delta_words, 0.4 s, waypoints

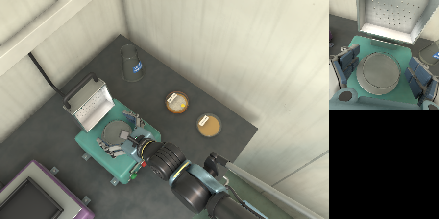R -170 919 353, -67 50 55, 63 -1 77, 107. Camera 1884, -1 91 42, 100 1 0

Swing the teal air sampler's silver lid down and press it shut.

R right 4 up 9 near 3 open 1
